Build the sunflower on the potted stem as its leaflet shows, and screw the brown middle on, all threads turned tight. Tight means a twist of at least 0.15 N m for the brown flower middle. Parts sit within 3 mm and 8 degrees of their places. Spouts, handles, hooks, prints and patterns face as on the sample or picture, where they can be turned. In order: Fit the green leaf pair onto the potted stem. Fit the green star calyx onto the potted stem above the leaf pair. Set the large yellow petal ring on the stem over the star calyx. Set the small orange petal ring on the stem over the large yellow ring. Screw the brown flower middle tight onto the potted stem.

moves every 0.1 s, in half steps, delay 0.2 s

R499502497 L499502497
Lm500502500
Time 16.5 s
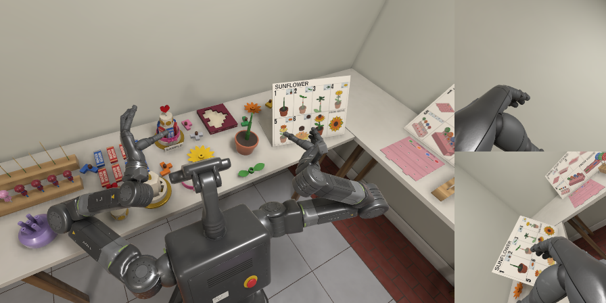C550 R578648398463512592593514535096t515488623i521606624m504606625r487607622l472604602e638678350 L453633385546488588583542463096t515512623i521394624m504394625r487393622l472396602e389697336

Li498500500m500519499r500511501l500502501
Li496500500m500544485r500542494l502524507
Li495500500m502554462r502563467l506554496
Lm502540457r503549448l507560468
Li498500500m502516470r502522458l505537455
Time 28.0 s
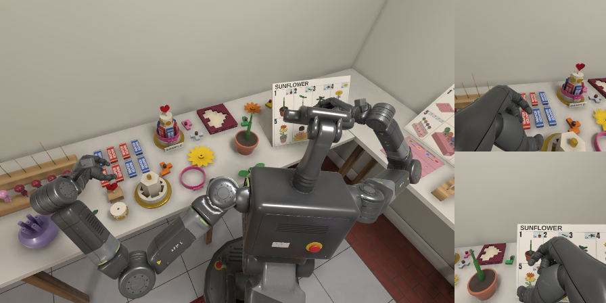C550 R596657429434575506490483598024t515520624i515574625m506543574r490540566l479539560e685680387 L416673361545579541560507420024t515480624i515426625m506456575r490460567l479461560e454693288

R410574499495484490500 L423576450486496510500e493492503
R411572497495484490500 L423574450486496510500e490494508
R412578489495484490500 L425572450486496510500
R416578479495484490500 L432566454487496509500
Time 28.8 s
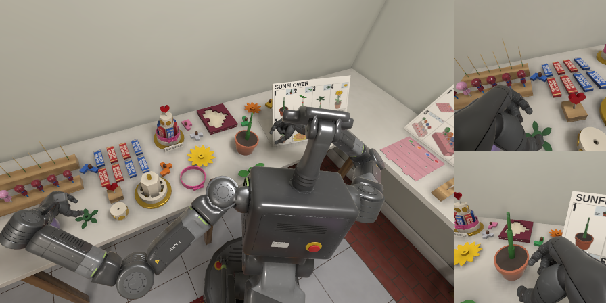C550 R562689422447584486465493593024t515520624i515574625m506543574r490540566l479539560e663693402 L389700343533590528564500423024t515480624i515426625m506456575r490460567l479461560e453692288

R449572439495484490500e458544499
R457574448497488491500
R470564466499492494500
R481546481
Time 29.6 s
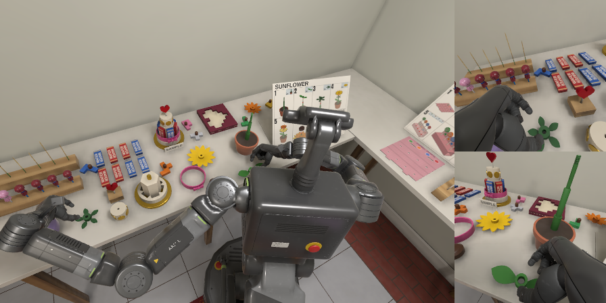C550 R550710409456587477453500589024t515520624i515574625m506543574r490540566l479539560e652705401 L388701342533591527564500423024t515480624i515426625m506456575r490460567l479461560e453691288

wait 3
R499502494 L498504496
L496504495
hold
hold
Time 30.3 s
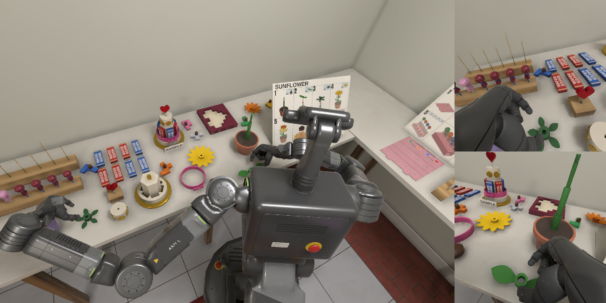C550 R550710409456587477454500589024t515520624i515574625m506543574r490540566l479539560e652705401 L388701342533591527564500423024t515480624i515426625m506456575r490460567l479461560e453691289

L498502499499500502500
hold
R495508497 L499502497
R491518496
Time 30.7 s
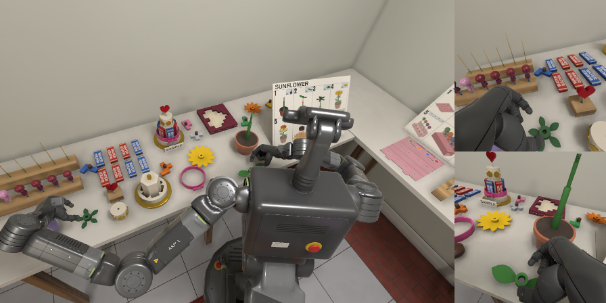C550 R550710408456587477454500589024t515520624i515574625m506543574r490540566l479539560e652705401 L387701342532591527564500423024t515480624i515426625m506456575r490460567l479461560e453691289

R489530495
R490534493
R491532492
R493524493
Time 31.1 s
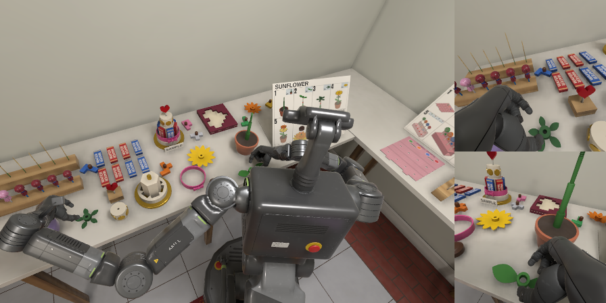C550 R548713408456587477453500589024t515520624i515574625m506543574r490540566l479539560e652708400 L388701342532591526564500423024t515480624i515426625m506456575r490460567l479461560e453691288

R494514494
hold
hold
hold
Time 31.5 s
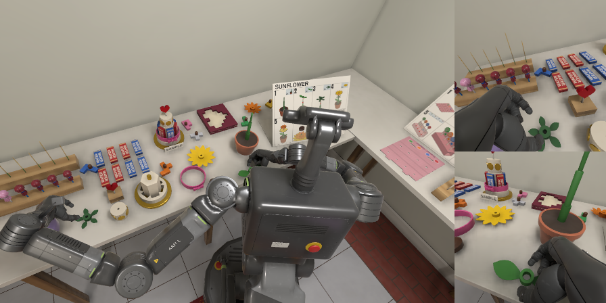C550 R547717408456587477454500589024t515520624i515574625m506543574r490540566l479539560e652710399 L388701342532591526564500423024t515480624i515426625m506456575r490460567l479461560e453691288

R499504497t500505500i500494500
R499506497
Rt500505500i500494500
Rt500504500i500494500
Rt500504500i500494500
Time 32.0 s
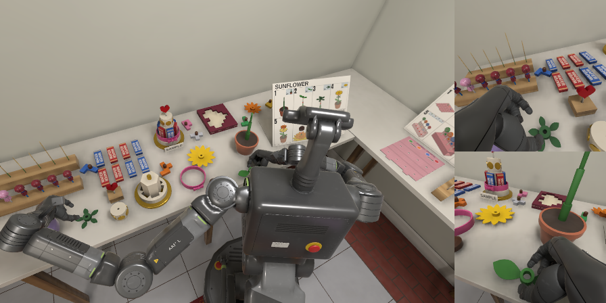C550 R547718408456587477454500589017t515524624i515569626m506543574r490540566l479539560e652710398 L388701342532591526564500423024t515480624i515426625m506456575r490460567l479461560e453691288

Rt500504500i501494500
Rt500502499i500496499
Rt500507498i501493497m500500498r500500498l500500499
Rt500511497i501489496m500500497r500500497l501500497
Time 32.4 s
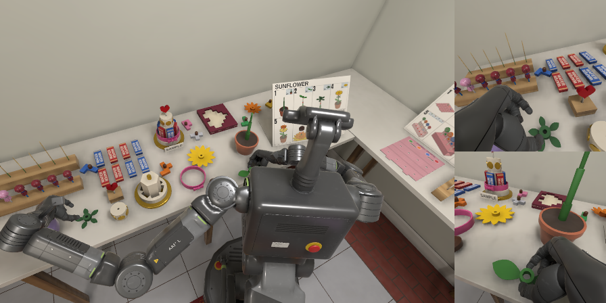C550 R547718408456587477454500589013t515526624i515564626m506543574r490540566l479539560e652710398 L388701342532591527564500423024t515480624i515426625m506456575r490460567l479461560e453691288

Rt501512497m500500497
Rm500500497r500500497l501501497
Rm500500497r500500497
Rm500500497l500500498
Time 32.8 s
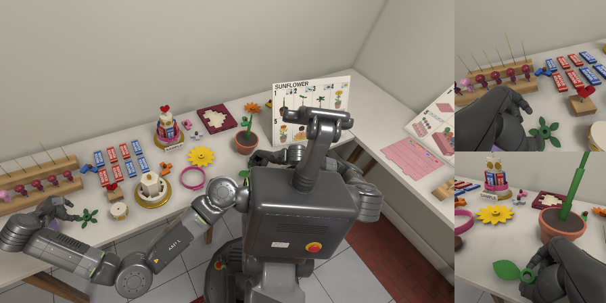C550 R547718408456587477454500589011t515527624i515563625m506544571r490540563l479540557e652710398 L388701342532591526564500423024t515480624i515426625m506456575r490460567l479461560e453691288

Rt501509498i501492498m500500497r500500497l500500498
Rt501507499i501494499m500500497l500500498
R498494496m500500497r500501497l500501498
R498482496i501493498m500500497l500501498
R498460499r499501498
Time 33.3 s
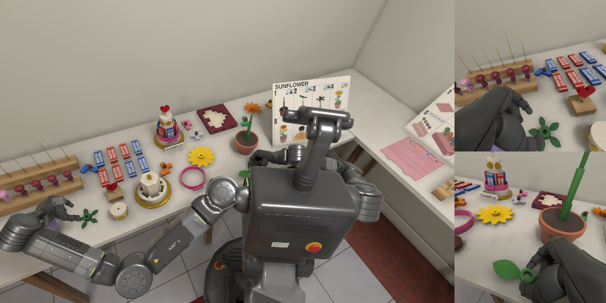C550 R547717408456587477454500589011t515528624i515564625m506544566r491541558l479541553e652710399 L388701342532591526564500423024t515480624i515426625m506456575r490460567l479461560e453691288

R498436503
R498414511m500501499r499501499l500501499
R496400517498500499500e477440540
R495394523e475436539
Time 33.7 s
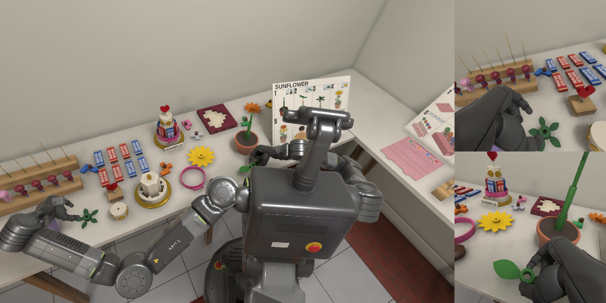C550 R547706409456587477454500589012t515527624i515564625m506544564r490541557l478541552e649702405 L388701342532591526564500423024t515480624i515426625m506456575r490460567l479461560e453691288

R494392527500502500500e476434537
R494392527
R496394528
R494396534
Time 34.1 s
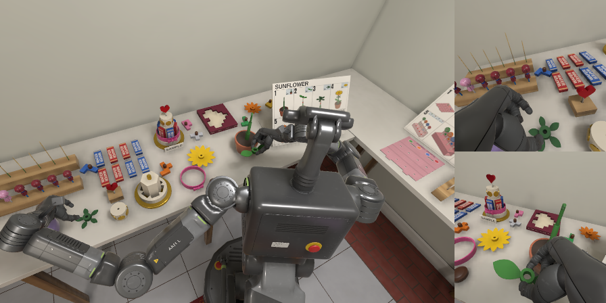C550 R547685415456587477455500589012t515527624i515564625m506545563r490542556l478542551e643688413 L388701342532591526564500423024t515480624i515426625m506456575r490460567l479461560e453691288

R491402544
R486414558e485436512
R484426573e493438507
R484442580500502500500
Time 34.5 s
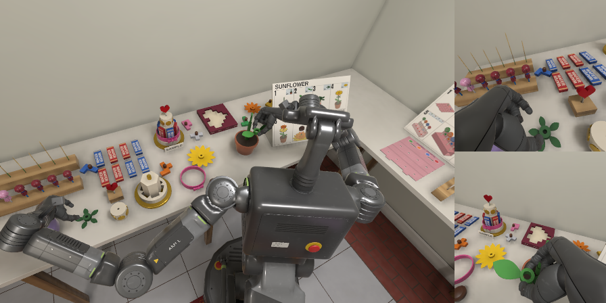C550 R544663426456587477454500589012t515527624i515564625m506545563r490542556l478542551e638672417 L387701342532591526564500423024t515480624i515426625m506456575r490460567l479461560e453691288

R484460580
R486486562t501509498i501491498r500501500
R493512533t501510497
R499522509t501511497i502490497m500500499r500501499
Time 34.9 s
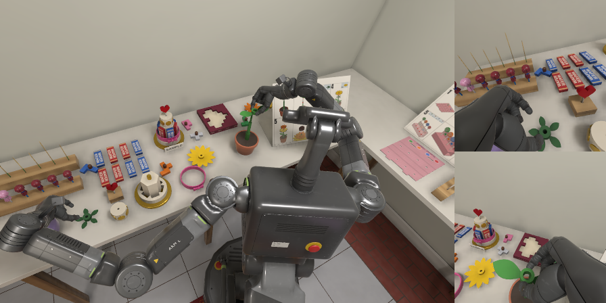C550 R542657439456587477455501589012t515527624i515564625m506545563r490542556l478542551e635664418 L387701342532591526564500423024t515480624i515426625m506456575r490460567l479461560e453691288

R501514498t501512497i502488497
hold
Rt501507498i501492498
Rt500504499i500495499m500500501r500500501
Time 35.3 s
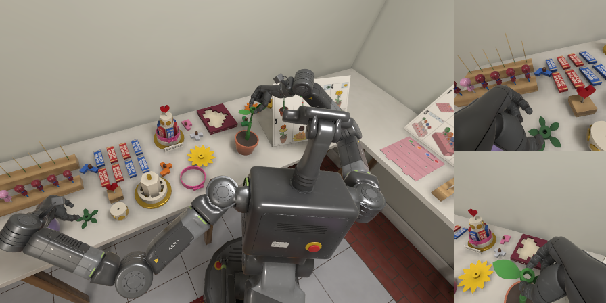C550 R541659441456587477455500589011t515528624i515564625m506545562r490543556l478542551e636665418 L388701342532591527564500423024t515480624i515426625m506456575r490460567l479461560e453691288

R500502496501500503500m500500503r500499502l501499502
R502504494508500510500i500496499m500499504r500499503
R503506492513500513500r500499503l501499502
R503508492511500512500i501495499m500500502l500499502
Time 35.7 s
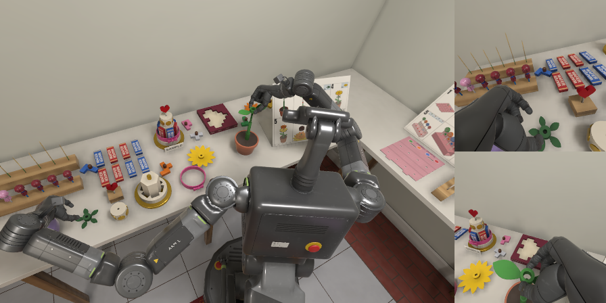C550 R541659441454586479455498589012t515527624i515564626m507544565r490542558l479541553e637667417 L387701342532591526564500423024t515480624i515426625m506456575r490460567l479461560e453691288

R502510494m500500502
R499516497
R499522497
R499534497
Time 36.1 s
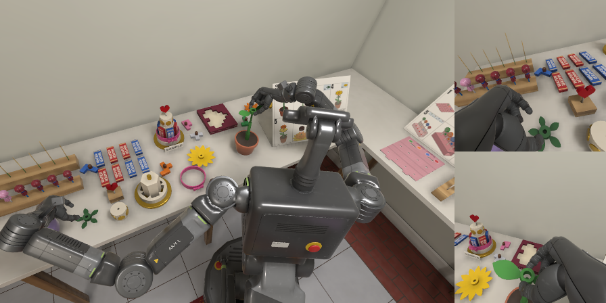C550 R542661441449584483455491589012t515528624i515565626m507544567r490541560l478540554e639671417 L388701342532591527564500423024t515480624i515426625m506456575r490460567l479461560e453691288

R500542496
R500544496
R499540497
R499532497
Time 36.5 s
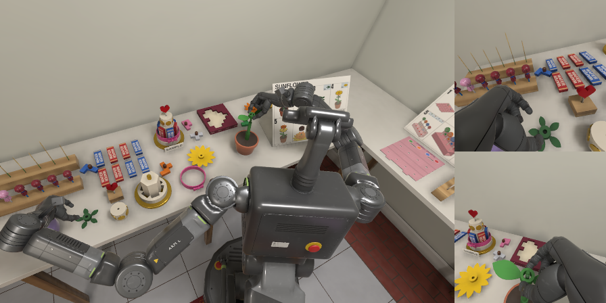C550 R542669441449584483455491589012t515528624i515565626m507544568r490541560l478540554e641676416 L388701342532591526564500423024t515480624i515426625m506456575r490460567l479461560e453691288

R498526496
R499518494
R499512497
R499510497
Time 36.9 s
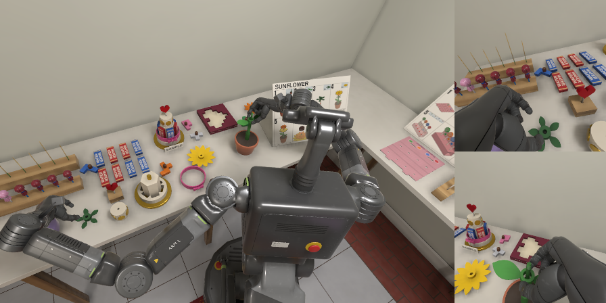C550 R541674441449584483455491589012t515528624i515565626m507544568r490541560l478540554e642679415 L388701342532591526564500423024t515480624i515426625m506456575r490460567l479461560e453691288

R499512497
R500514496
R499518497
R499522497
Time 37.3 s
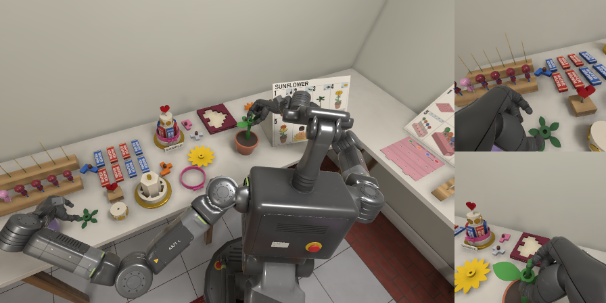C550 R541676441449584483455491589012t515527624i515565626m507544568r490541560l478540554e643681414 L388701342532591527564500423024t515480624i515426625m506456575r490460567l479461560e453691288

R499528497
R499536497e501534491
R498542496
R497544498
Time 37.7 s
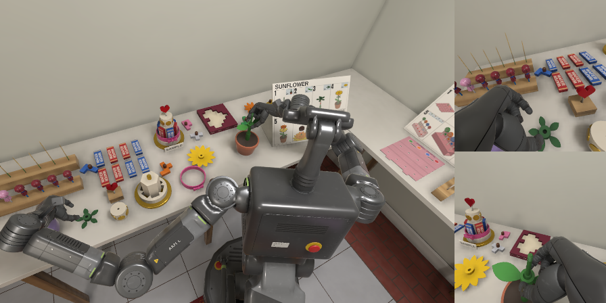C550 R542681440449584483455491589012t515526624i515564626m507544568r490541560l478540554e644684413 L388701342532591527564500423024t515480624i515426625m506456575r490460567l479461560e453691288

R498544499
R498534499t501505499r500500501
R498524499
R498516499t500506499i500498499
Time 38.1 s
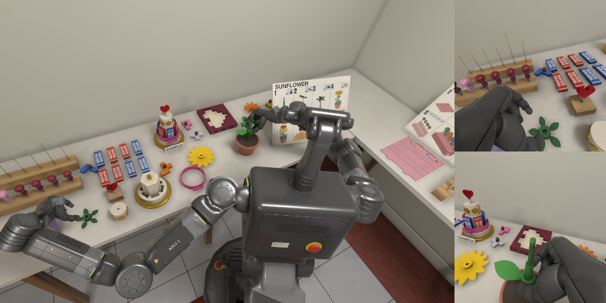C550 R542689440449584483455491589012t516526624i516562625m507544568r490541560l478540554e645690412 L388701342532591527564500423024t515480624i515426625m506456575r490460567l479461560e453691288

hold
hold
Rt498507499
hold
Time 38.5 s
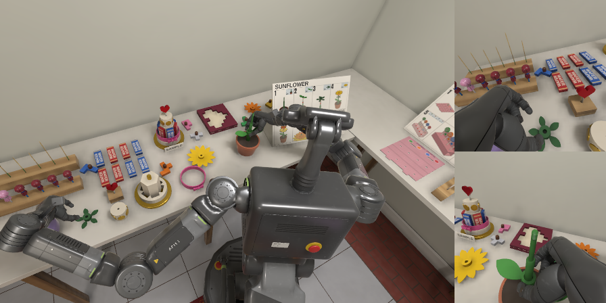C550 R542691440449584483455491589012t518525624i516561625m507544568r490541561l478540555e645691411 L388701342532591527564500423024t515480624i515426625m506456575r490460567l479461560e453691288

hold
Rt499503499
Rt500499500i500499500
R500496500i500501500
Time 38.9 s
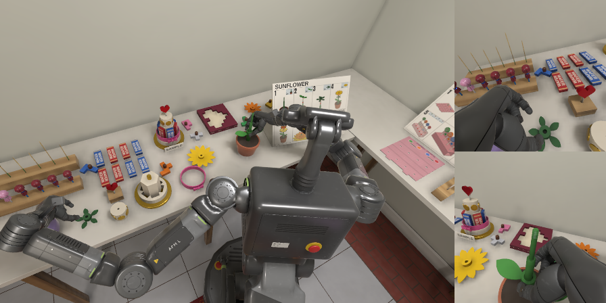C550 R541691440449584483455491589013t518525625i516561625m507544568r490541561l478540555e645691411 L388701342532591527564500423024t515480624i515426625m506456575r490460567l479461560e453691288

Rt499500500i500503500
R500494500t499502499i500504500
R498496499t499501499i500504500
Ri500503500
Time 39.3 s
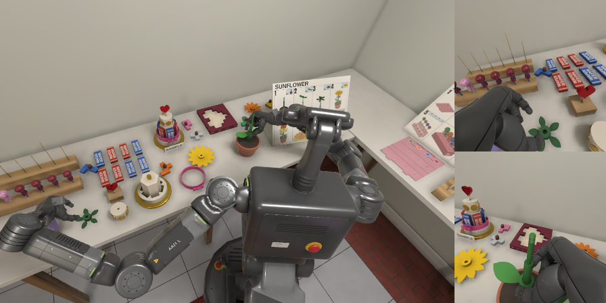C550 R542690440449584483455491589021t518518625i516563625m507544568r490541561l478540555e645690411 L388701342532591526564500423024t515480624i515426625m506456575r490460567l479461560e453691288

hold
Rt500505499
R503492502t498504499i499506500m500500502r500500502l500500502 L499506497
R509480504i499507501m500499503r500499503 L500512500
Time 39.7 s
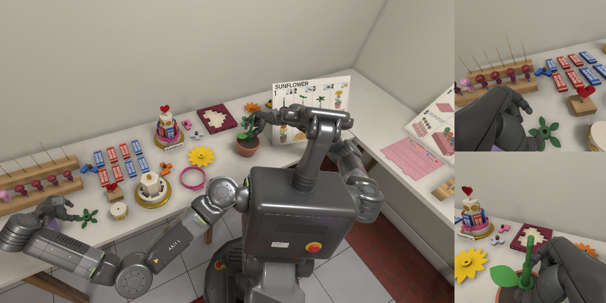C550 R541690440449584483455491589025t518515625i516566625m507544568r490541561l478540555e645690411 L388701342532591527564500423024t515480624i515426625m506456575r490460567l479461560e453691288

R523466501t497506500m500500505r500499503l500500503 L503524502
R542452494t498507499i500503500r500499503 L506536506501500498500
R554460471t499507500i500501500r500500502 L507538504
R560484441t500502500m500500501r500500502l501500501 L505530503
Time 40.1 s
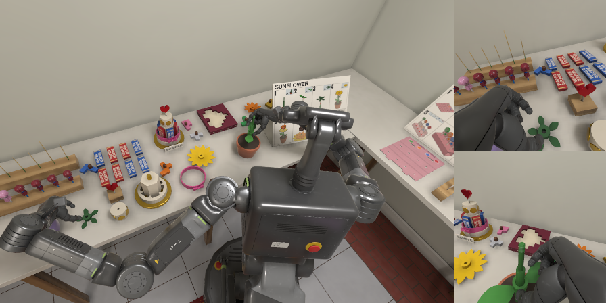C550 R546685441449584483456491589025t515518624i515573625m507543573r490540564l478540558e648687411 L388705343533591527564500423024t515480624i515426625m506456575r490460567l479461560e454694288

R539512413m500500501e540524476 L502520501
R501522403e506528487
R466524397t501499500l500499501e473524504
R450522396e454518513
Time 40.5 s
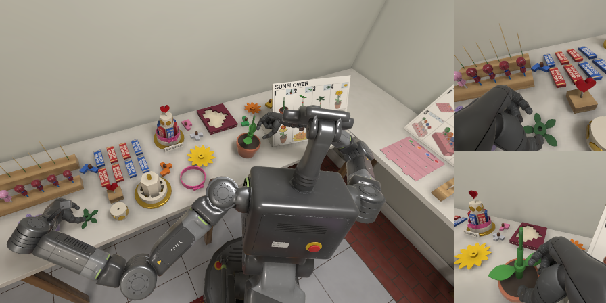C550 R554684427449584484456491589023t514521624i515574625m507543574r490540566l479540559e655689408 L389708343533591527564500423024t515480624i515426625m506456575r490460567l479461560e455696288

R447522401
R452518409
R461516425
R474512445
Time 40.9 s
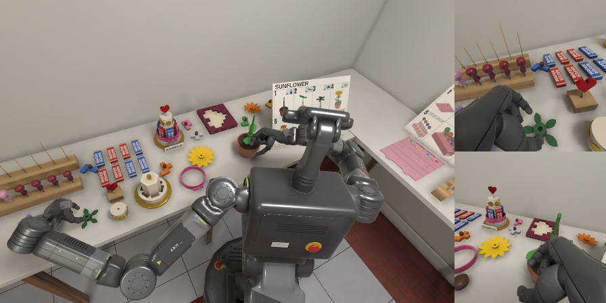C550 R544688408449584483456491589024t515520624i515574625m507543574r490540566l478539559e644691411 L389709344533591527564500423024t515480624i515426625m506456575r490460567l479461560e455696288

R484508466
hold
hold
hold
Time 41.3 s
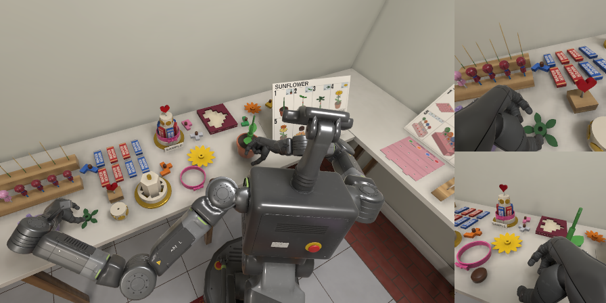C550 R540690401449584483456491589024t515520624i515574625m507543574r490540566l478539559e637691413 L389709344533591527564500423024t515480624i515426625m506456575r490460567l479461560e455696288

R502502501499506502500
R505502503498512503500
R509502508496520507500
R510502514495528508500
R512504518493534510500
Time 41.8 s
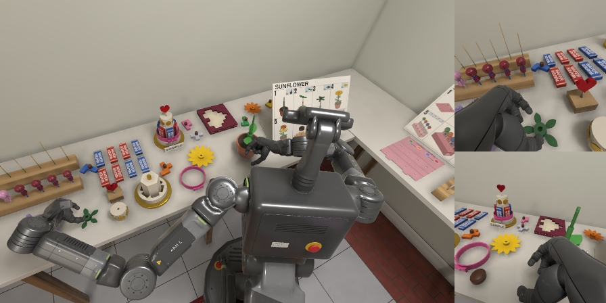C550 R541690402447583485460491591024t515520624i515574625m507543574r490540566l478539559e638692413 L389709344533591527564500423024t515480624i515426625m506456575r490460567l479461560e455696288

R514504519495536511500 L499502497
R514506519495536511500
R514504519494536513500e514514490
R514504519492536512500e519496496
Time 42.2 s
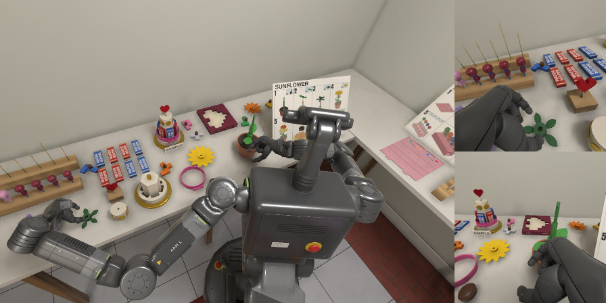C550 R544690406438579495483493598024t515520624i515574625m507543574r490540566l478539559e637694412 L389709344533591527564500423024t515480624i515426625m506456575r490460567l479461560e455696288

R513504520492538512500e521482501
R509504520493536510500e513476506
R500504519495534508500e506474509
R486502517497526505500e498468511
